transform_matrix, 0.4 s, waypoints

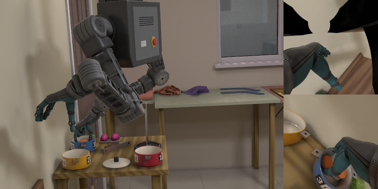R 375 -122 59, 5 4 -100, 82 57 6, 33, tips 14 14 124, 14 78 126, 6 45 62, -10 43 56. L 2 541 362, 27 -1 -96, -96 0 -27, 96, tips 15 12 123, 21 -106 124, 4 -106 125, -12 -107 122. Base. Camera -773 1516 671, 42 -89 -19, -90 -42 -6
right matrix: -0.572 0.818 0.049 0.375 0.820 0.571 0.040 -0.122 0.004 0.063 -0.998 0.059; gripper: 0.033; thumb: 0.014 0.014 0.124; index: 0.014 0.078 0.126; middle: 0.006 0.045 0.062; ring: -0.010 0.043 0.056
left matrix: 0.001 -0.962 0.272 0.002 -1.000 -0.003 -0.008 0.541 0.008 -0.272 -0.962 0.362; gripper: 0.096; thumb: 0.015 0.012 0.123; index: 0.021 -0.106 0.124; middle: 0.004 -0.106 0.125; ring: -0.012 -0.107 0.122
base: 0.000 0.000 0.000

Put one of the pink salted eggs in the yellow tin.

right matrix: -0.703 0.711 0.016 0.371 0.710 0.702 0.048 -0.146 0.023 0.045 -0.999 0.092; gripper: 0.031; index: 0.015 0.079 0.126; middle: 0.006 0.043 0.072; ring: -0.010 0.040 0.064
left matrix: 0.001 -0.962 0.272 0.002 -1.000 -0.003 -0.007 0.541 0.008 -0.272 -0.962 0.362
